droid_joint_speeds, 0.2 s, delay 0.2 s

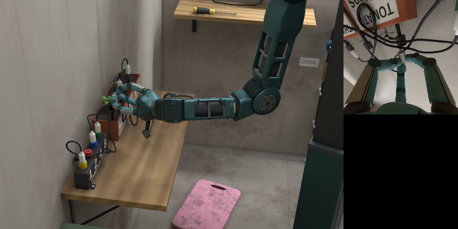R joints -47 1 95 -62 -84 27, 518 161 150, 100 -4 0, 3 71 70, 4, tips 0 -6 146, 17 10 152, -5 3 149. Torso joints 812. Base. Camera -303 1299 955, 41 -74 -53, -87 -49 2

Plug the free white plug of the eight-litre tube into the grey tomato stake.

[0.24, -0.12, 0.15, 0.19, 0.50, -0.36, 0.75, 0.000, 0.000, 0.000, 0.000, 0.000, 0.000, 0.000, 0.000, 0.000, 0.000, 0.000, 0.000, 0.00]
